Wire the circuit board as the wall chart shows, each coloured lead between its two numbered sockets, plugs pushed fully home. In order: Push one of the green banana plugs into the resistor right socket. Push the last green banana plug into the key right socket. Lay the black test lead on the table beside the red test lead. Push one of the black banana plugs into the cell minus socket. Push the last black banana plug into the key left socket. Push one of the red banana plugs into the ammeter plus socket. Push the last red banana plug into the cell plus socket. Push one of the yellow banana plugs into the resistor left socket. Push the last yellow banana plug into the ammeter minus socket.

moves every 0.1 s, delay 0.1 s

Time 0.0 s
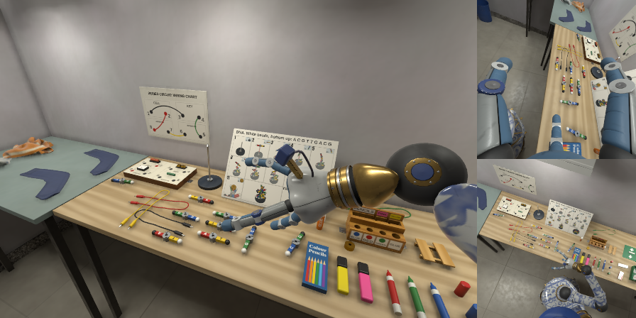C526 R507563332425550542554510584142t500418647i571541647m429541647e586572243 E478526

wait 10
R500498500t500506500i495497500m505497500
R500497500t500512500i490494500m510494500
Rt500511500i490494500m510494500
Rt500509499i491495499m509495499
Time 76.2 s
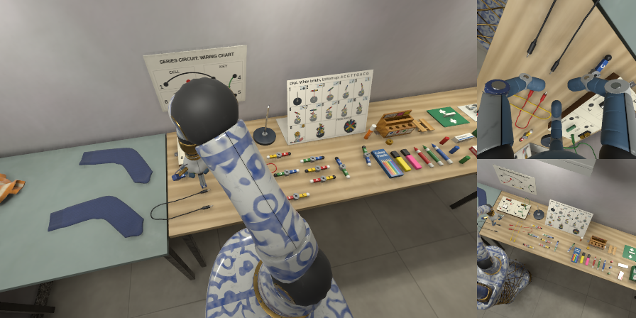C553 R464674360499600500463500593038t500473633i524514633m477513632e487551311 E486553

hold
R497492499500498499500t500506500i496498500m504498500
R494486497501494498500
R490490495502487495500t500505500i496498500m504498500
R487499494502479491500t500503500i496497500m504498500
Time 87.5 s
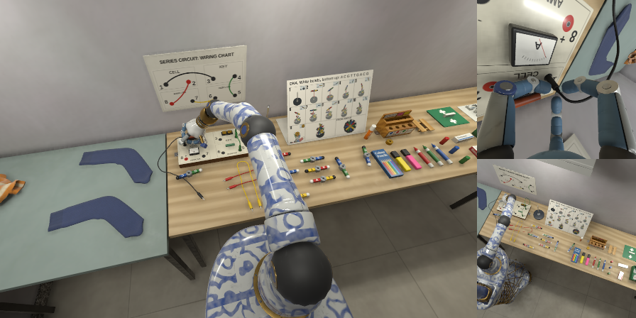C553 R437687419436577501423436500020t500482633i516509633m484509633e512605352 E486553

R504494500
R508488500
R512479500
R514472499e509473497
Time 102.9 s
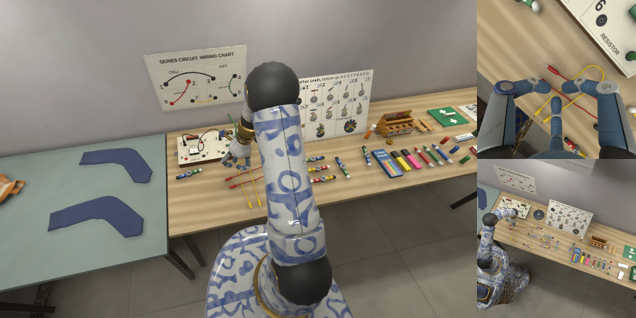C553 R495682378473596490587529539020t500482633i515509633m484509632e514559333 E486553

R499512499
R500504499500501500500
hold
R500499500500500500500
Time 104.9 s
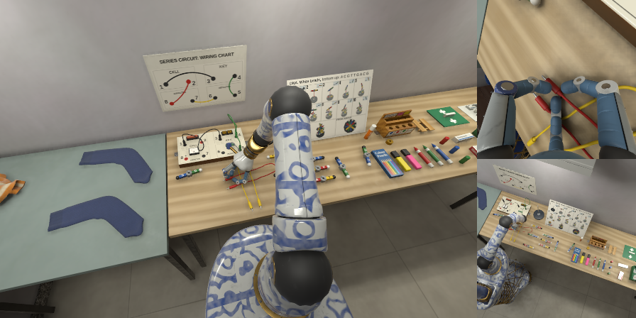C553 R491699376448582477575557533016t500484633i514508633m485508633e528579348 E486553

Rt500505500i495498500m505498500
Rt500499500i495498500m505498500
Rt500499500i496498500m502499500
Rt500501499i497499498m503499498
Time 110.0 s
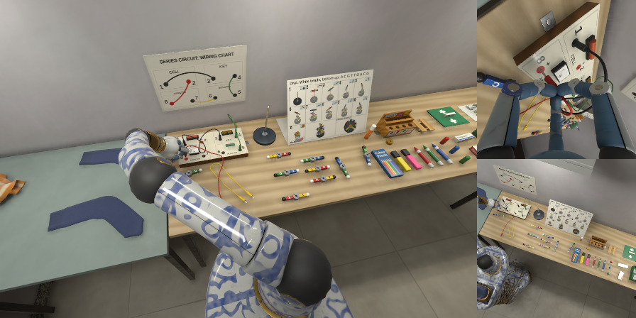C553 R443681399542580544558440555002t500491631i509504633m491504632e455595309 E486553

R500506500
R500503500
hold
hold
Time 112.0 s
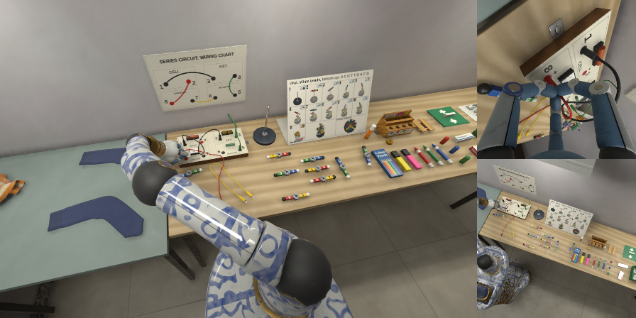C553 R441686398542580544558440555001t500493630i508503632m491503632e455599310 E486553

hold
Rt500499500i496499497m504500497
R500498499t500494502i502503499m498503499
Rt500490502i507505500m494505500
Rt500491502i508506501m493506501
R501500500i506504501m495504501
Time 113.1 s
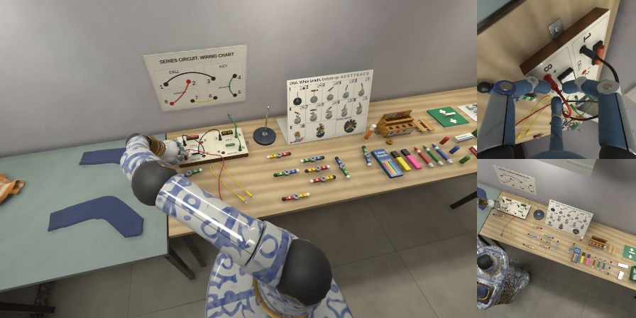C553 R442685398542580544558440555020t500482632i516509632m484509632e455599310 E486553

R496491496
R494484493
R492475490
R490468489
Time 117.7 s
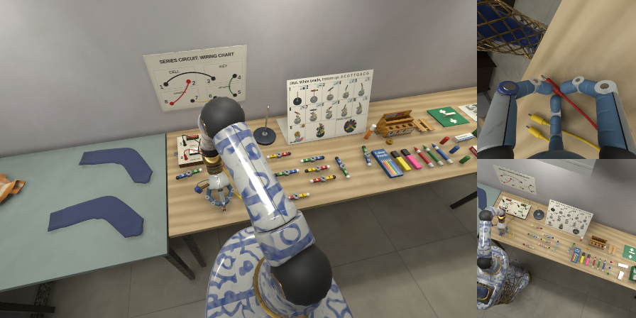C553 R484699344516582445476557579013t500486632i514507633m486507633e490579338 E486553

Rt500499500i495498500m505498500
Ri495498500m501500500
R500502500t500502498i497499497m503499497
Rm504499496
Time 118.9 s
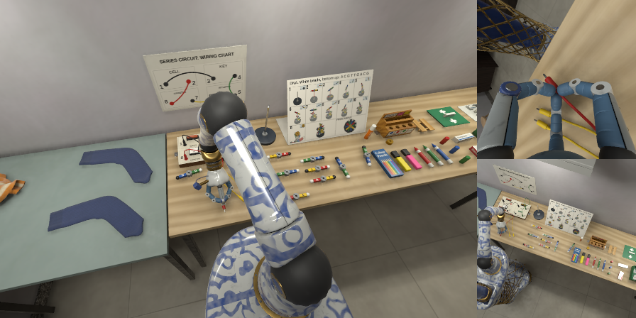C553 R484691344516582445476557579005t500489631i509505632m491505632e492573335 E486553

R500492500
hold
hold
R500489501501500500500
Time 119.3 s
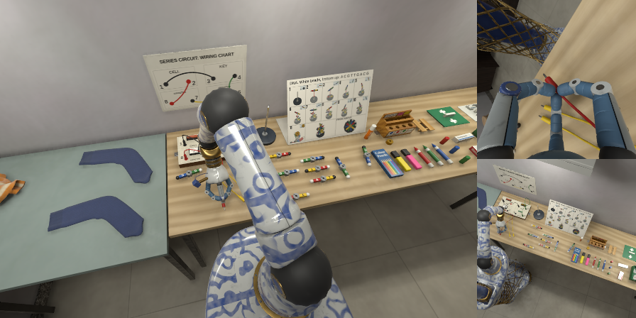C553 R484689344516582445476557579005t500489631i509505632m491505632e492571334 E486553

R500477505503500502500
R498470516508498506500
R496468528513497510500
R495470535518496513500
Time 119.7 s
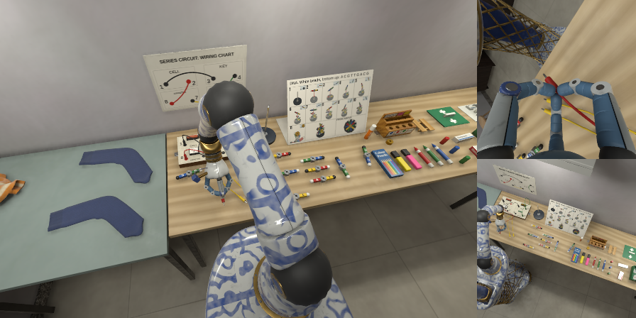C553 R484679349512587453472548583005t500489631i509505632m491505632e497561329 E486553

R494473538521495515500
R494477539523494515500
R495483540525494515500
R495491540525493514500
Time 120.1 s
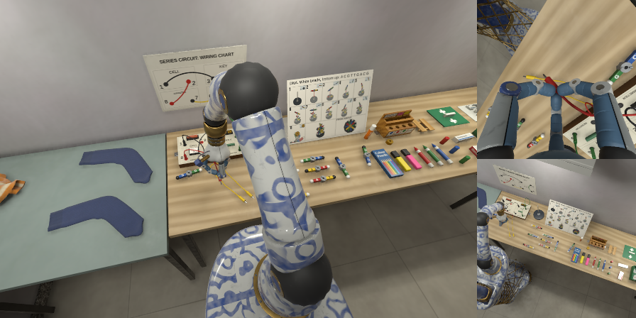C553 R481670364497598479460518590005t500489631i509505632m491505632e504551323 E486553

R495498540526493514500
R494507540526494514500
R494512540526495513500
R492516541526495512500
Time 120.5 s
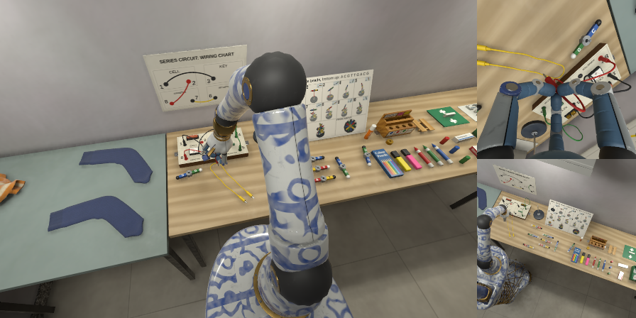C553 R478669383477596515451475584005t500489631i509505632m491505632e514548323 E486553

R489516542526495511500
R484513542523496509500
R480510539518498508500
R480508532511499505500
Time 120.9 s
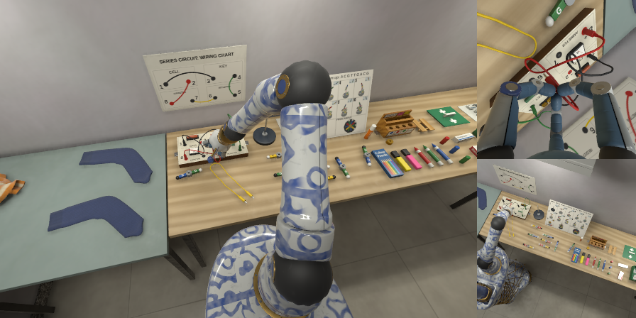C553 R473674401462581545452441565005t500489631i509505632m491505632e529560336 E486553

R482505525
R483504520
R483503519
R484503519
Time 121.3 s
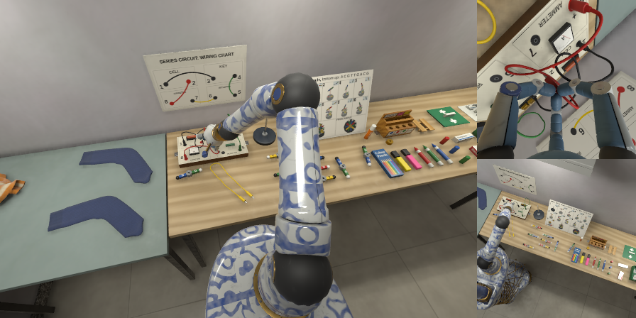C553 R465677414458575552453434558005t500489631i509505632m491505632e527569342 E486553

R484501518
R485501517
R487501515
R492501508
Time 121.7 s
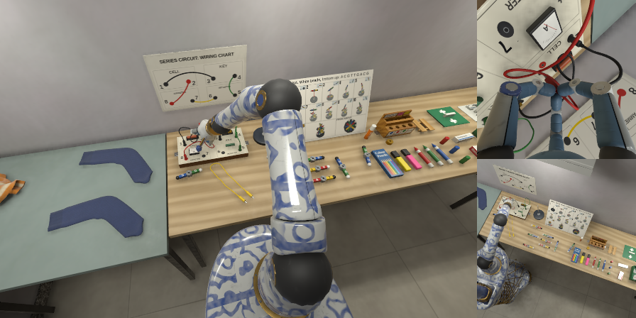C553 R458677422458575552454434559005t500489631i509505632m491505632e519573344 E486553

hold
hold
hold
R498494498
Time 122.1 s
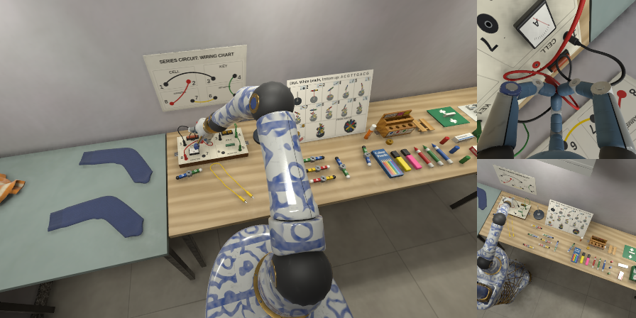C553 R456678424458575552454433559005t500489631i509505632m491505632e517575345 E486553

R495488496
R494486495
R494487494
R494486495
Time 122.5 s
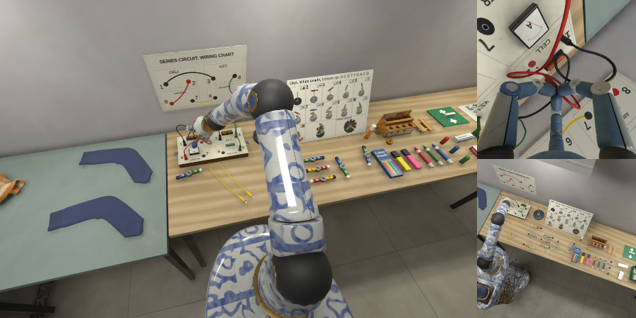C553 R455674423458575552454433558005t500489631i509505632m491505632e515571343 E486553

R495487496
R497493497
R499498499
hold
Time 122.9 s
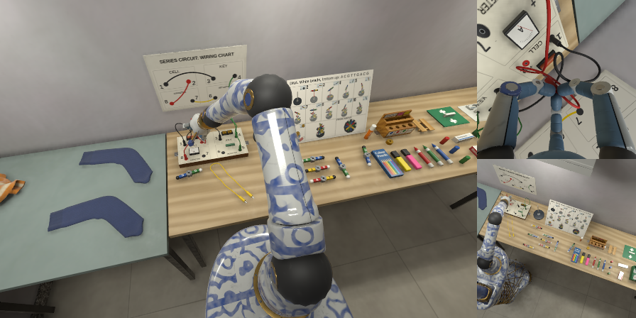C553 R453669421458575552454433559005t500489631i509505632m491505632e514567340 E486553

hold
R499493499
R498487498
R498485498
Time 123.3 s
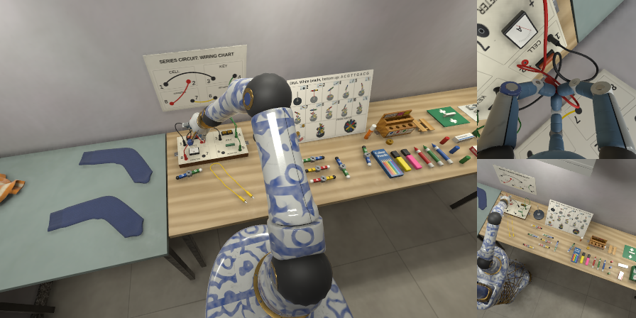C553 R452667421458574552454433558005t500489631i509505632m491505632e513567339 E486553

R498487498
R499492499
hold
R500499500
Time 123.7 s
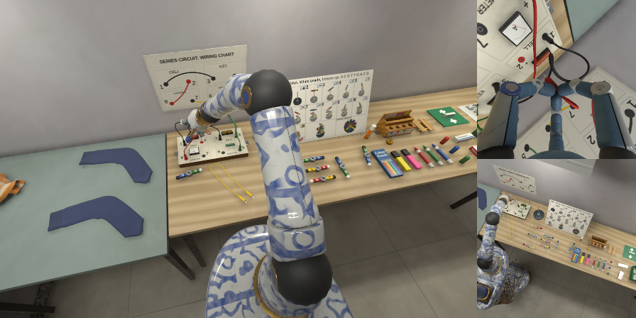C553 R452663420458575552454433558005t500489631i509505632m491505632e512563337 E486553

hold
R501500500
R508504498
R515509495
R518513494
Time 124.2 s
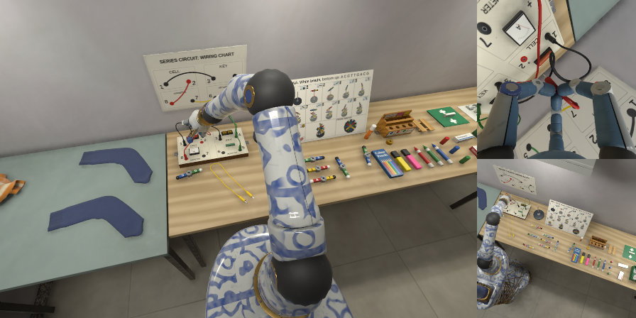C553 R454664419458575552454433559005t500489631i509505632m491505632e514563337 E486553

R517516494
R512520496
R507523497
R503523499
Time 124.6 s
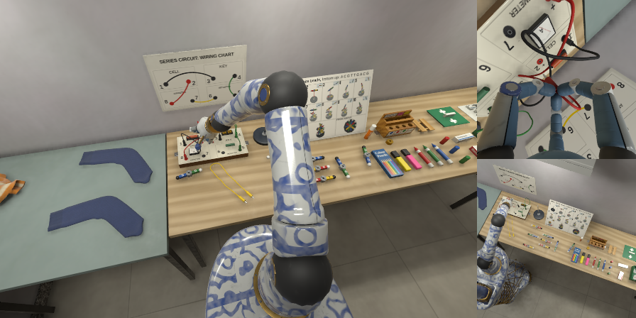C553 R460673417458575552454433559005t500489631i509505632m491505632e521568341 E486553

R502521499
R502517499
R501513499t500501500
R500507500
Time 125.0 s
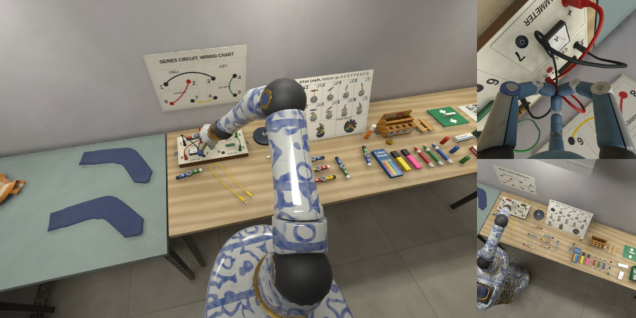C553 R461680417458575552454433559005t500489631i509505632m491505632e523572344 E486553

hold
hold
hold
R497500504
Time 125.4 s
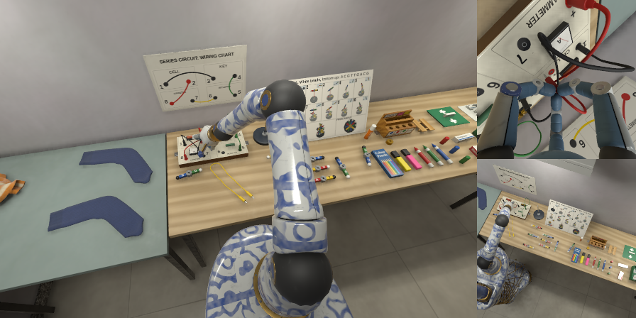C553 R461681417458575552454433558005t500489631i509505632m491505632e523574345 E486553

R494501507
R493502508
R493502509
R493502509
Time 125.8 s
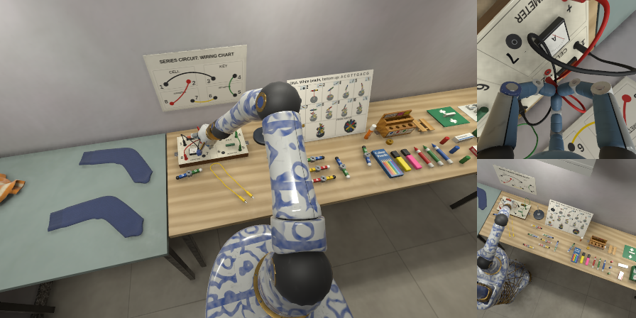C553 R458682420458575552454433559005t500489631i509505632m491505632e520575345 E486553

R494502508
R496501504
hold
hold
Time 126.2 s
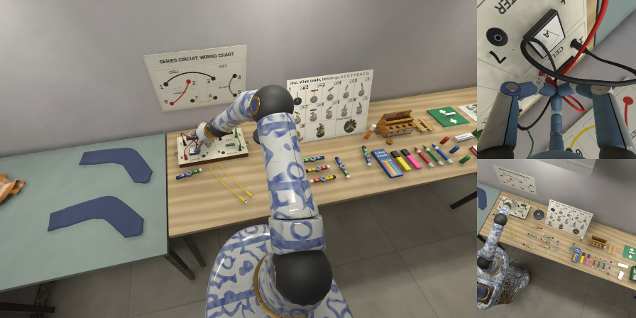C553 R456683422458575552454433559005t500489631i509505632m491505632e517577346 E486553

hold
R500501501
R500502501
R500504500
R501504500
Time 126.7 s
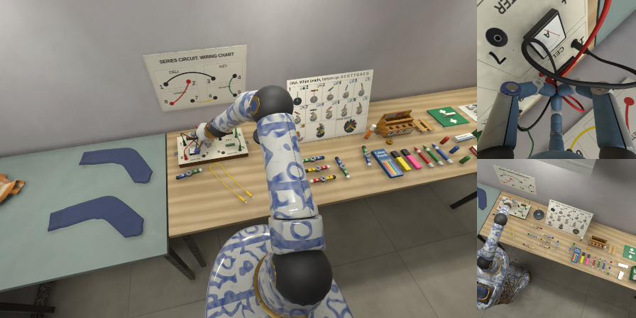C553 R456683423458575552454433558005t500489631i509505632m491505632e517578346 E486553

R501504500
R500503500
hold
hold
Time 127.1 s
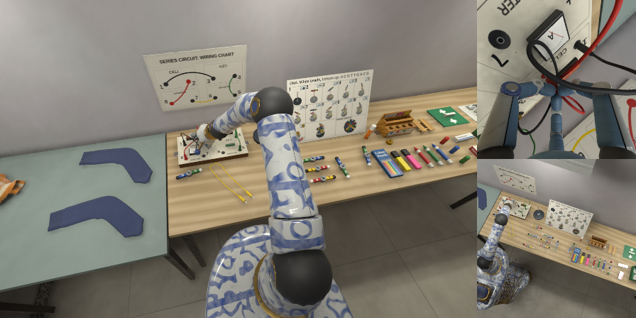C553 R456685423458575552454433558005t500490631i509505632m491505632e518579347 E486553

hold
R500503500t500502499i495497497m506497497
R500505500t500503498i494497496m506496496
R500508500
R500510500i493496496m507496496
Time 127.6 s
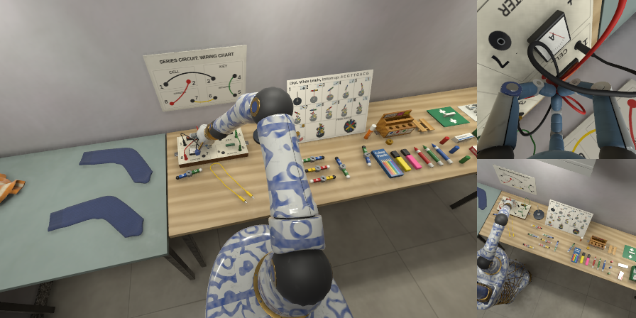C553 R456685423458574552454433558004t500490631i509505632m491505632e518580347 E486553

R499511501
R499512501
R499512501t500500501i495496497m505497497
R499507501
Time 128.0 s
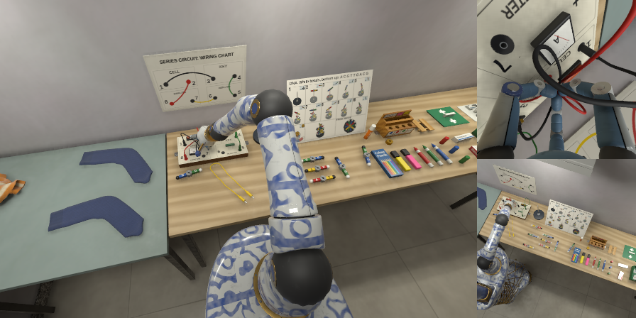C553 R456688423458574552454433558004t500492630i509506632m491506632e518582349 E486553

R500504500i495497498
R500500499t500499501
R500498500i495496497
R500496500t500501500i494496497m506496497
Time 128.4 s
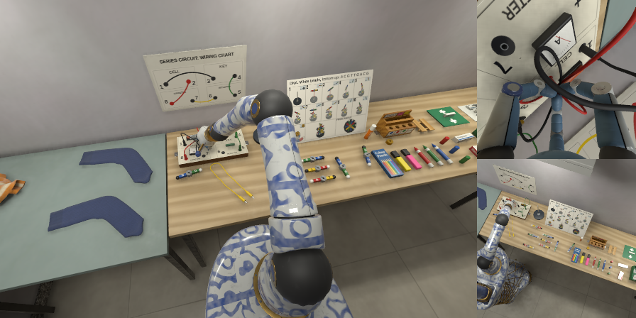C553 R457688423458575552454433558004t500492630i509506632m491506632e518582348 E486553

Ri493496496m507496496
Rt500503499i493496495
Ri492496495m508496495
hold
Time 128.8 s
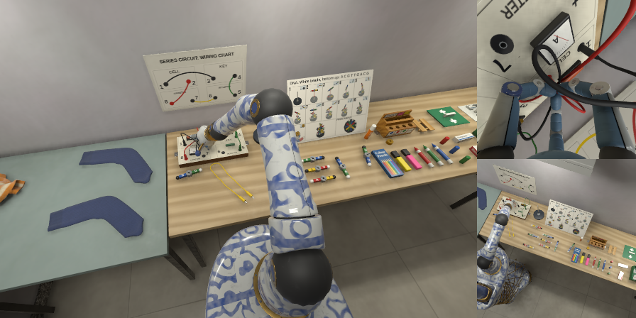C553 R457687423458575552454434559003t500491631i509504633m491504633e518581348 E486553

hold
Rt500499500i496499496m504499496
R501499499t500494501i502503498m498503498
Rt500490502i506506500m494505500
Ri507506500m493505500
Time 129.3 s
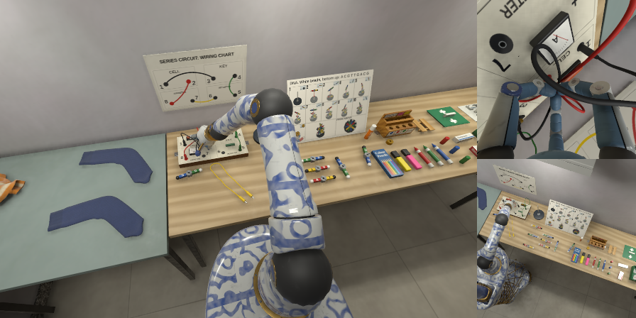C553 R457687423458575552454433559005t500489631i510504632m491505631e518581347 E486553

R500499500i505504501
hold
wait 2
R500499499
R501497499
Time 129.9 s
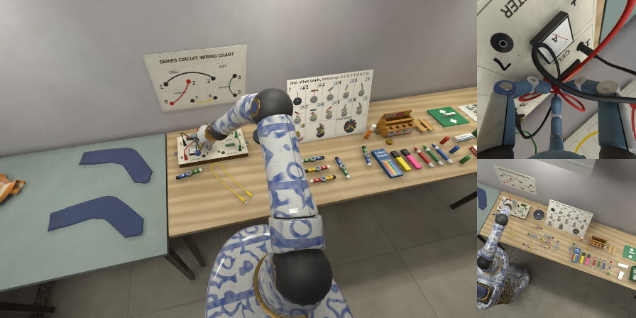C553 R457687423458575552454433558020t500482633i516509633m484509632e518581347 E486553

R503489497
R506481495m501500500
R508471495
R510464497
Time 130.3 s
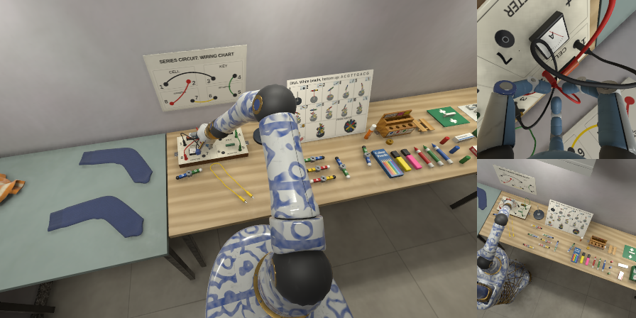C553 R458682421458574552454433558020t500482633i516509633m484509632e519576346 E486553

R510461499
R509460500
R507459499
R506457499499499499500
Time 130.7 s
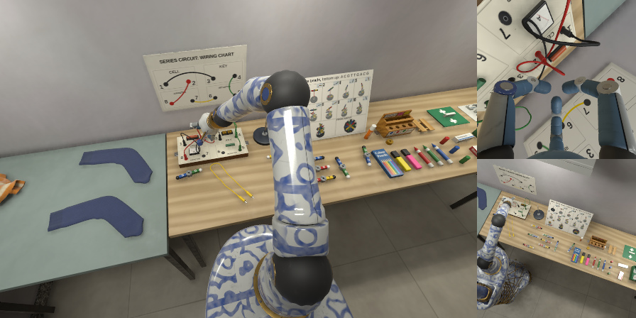C553 R462664420458574552454433558020t500482633i516509633m485509632e522561337 E486553

R505454496496499495500
R505454490493499492500e472470467
R512464475490499488500e473471463
R521477460488500486500
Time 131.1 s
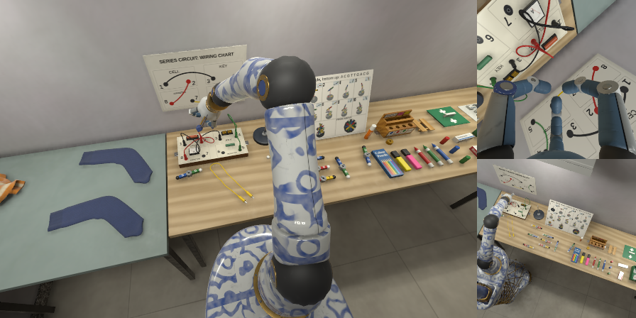C553 R465647418462580547449439561019t500482633i516509633m485509632e517551327 E486553

R527489451489500484500
R528497447490499484500
R529501447490498486500
R530502447491498488500
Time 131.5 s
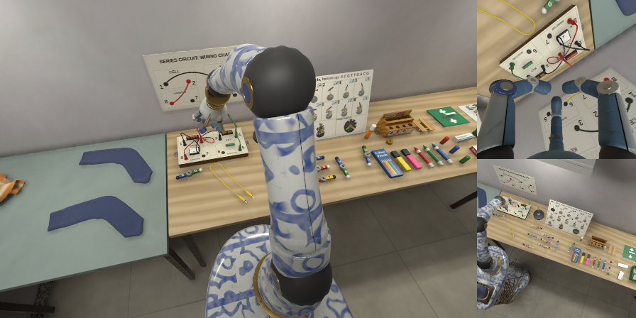C553 R476641398480592534438461568019t500482633i516509633m485509632e512540312 E486553

R530503447490498488500
R528507448488498488500
R525521454482498485500
R521535462477498482500
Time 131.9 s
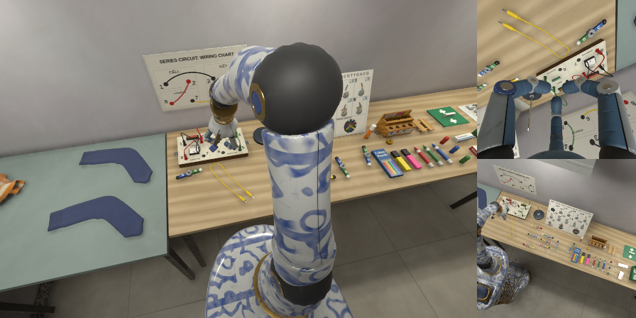C553 R488642375495598520431482570019t500482633i516509633m485509632e514534300 E486553

R513547474474498479500
R507554485474499479500
R504560491475499480500
R504561493479499482500
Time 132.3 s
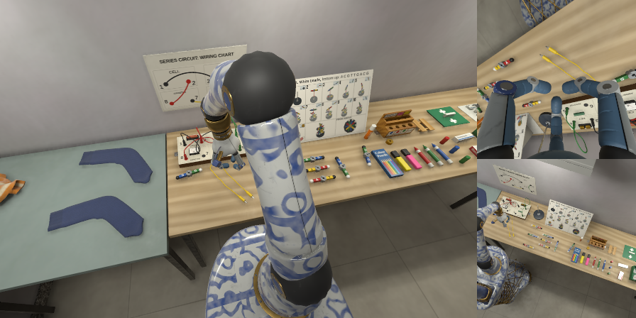C553 R495660362522596485431526568019t500482633i516509633m485509632e503545315 E486553

R505556494485499487500
R505549494490499491500
R505536495495500496500
R503524496499500499500
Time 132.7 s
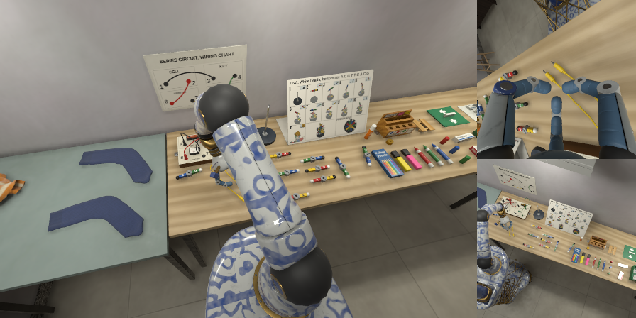C553 R498683358541583462439556556019t500482633i516509633m485509632e491570332 E486553

R502512498
hold
hold
hold
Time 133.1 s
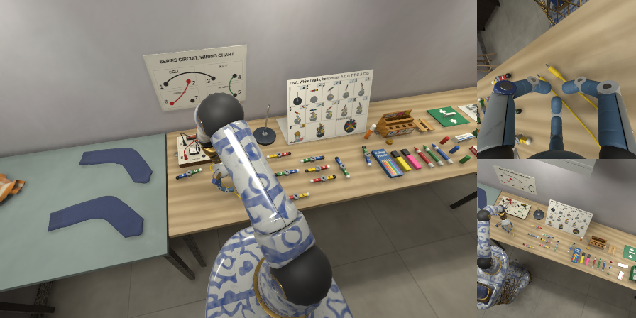C553 R499690357542582461439557555019t500482633i516509633m485509632e490574335 E486553

hold
R504504494
R509509487
R509514487499499500500
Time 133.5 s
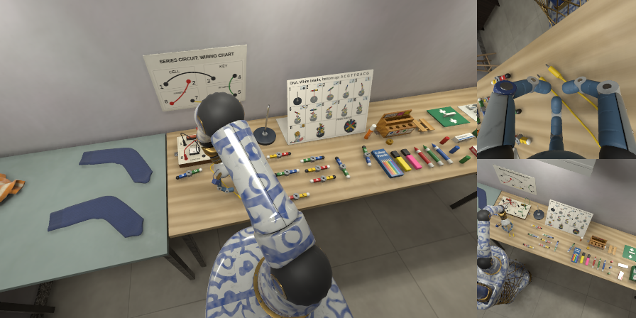C553 R499691357542582462439557556019t500482633i516509633m485509632e490574335 E486553

R507517490
R504516494500500500500
R501512498
R500506500
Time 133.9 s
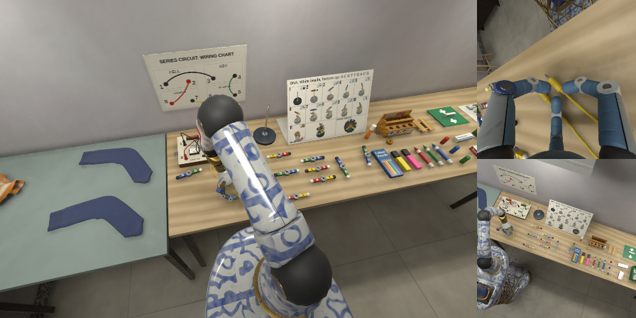C553 R502697352542582461439557555019t500482633i516509633m485509632e489577336 E486553

hold
hold
Rm500501501
R500501500t500505500i496497500m504498501
